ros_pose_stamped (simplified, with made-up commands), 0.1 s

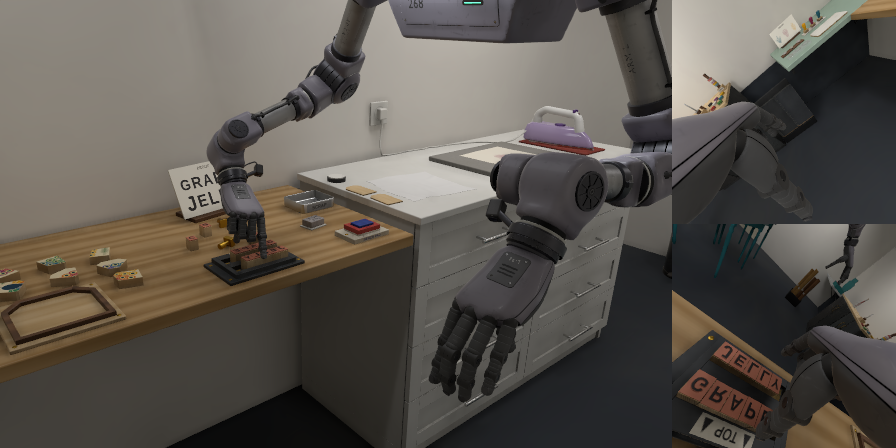R 265 -358 62, 12 1 -99, 5 100 2, 67, tips 16 -9 124, 25 101 126, 5 43 74, -11 40 66, -27 38 59. L 347 327 167, 0 0 -100, -100 0 0, 96, tips 15 12 123, 26 -105 124, 5 -106 125, -16 -106 122, -40 -102 103. Base. Camera 829 673 544, -58 -74 -35, -79 61 1
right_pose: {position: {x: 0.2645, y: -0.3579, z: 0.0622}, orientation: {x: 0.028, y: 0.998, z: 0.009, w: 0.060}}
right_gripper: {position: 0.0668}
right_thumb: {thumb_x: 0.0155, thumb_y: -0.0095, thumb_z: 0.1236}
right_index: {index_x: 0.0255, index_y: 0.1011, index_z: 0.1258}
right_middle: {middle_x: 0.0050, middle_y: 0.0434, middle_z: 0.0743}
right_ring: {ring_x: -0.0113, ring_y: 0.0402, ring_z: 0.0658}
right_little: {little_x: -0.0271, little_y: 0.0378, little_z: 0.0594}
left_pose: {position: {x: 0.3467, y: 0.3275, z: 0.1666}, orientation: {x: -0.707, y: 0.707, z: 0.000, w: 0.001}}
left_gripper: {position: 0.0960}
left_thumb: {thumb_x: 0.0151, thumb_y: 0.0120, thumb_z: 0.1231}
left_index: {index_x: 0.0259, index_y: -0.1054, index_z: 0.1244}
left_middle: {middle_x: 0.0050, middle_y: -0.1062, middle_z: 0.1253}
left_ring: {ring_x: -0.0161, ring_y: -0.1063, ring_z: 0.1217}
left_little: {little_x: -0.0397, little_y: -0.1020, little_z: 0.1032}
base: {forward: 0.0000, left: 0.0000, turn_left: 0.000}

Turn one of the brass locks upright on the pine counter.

right_pose: {position: {x: 0.2550, y: -0.3910, z: 0.0621}, orientation: {x: 0.122, y: 0.992, z: 0.003, w: 0.039}}
right_gripper: {position: 0.0534}
right_thumb: {thumb_x: 0.0145, thumb_y: 0.0026, thumb_z: 0.1240}
right_index: {index_x: 0.0245, index_y: 0.0929, index_z: 0.1254}
right_middle: {middle_x: 0.0050, middle_y: 0.0431, middle_z: 0.0744}
right_ring: {ring_x: -0.0115, ring_y: 0.0401, ring_z: 0.0651}
right_little: {little_x: -0.0274, little_y: 0.0378, little_z: 0.0590}
left_pose: {position: {x: 0.3464, y: 0.3268, z: 0.1664}, orientation: {x: -0.707, y: 0.707, z: 0.000, w: 0.000}}
left_thumb: {thumb_x: 0.0150, thumb_y: 0.0120, thumb_z: 0.1231}
base: {forward: 0.0000, left: -0.0001, turn_left: 0.000}
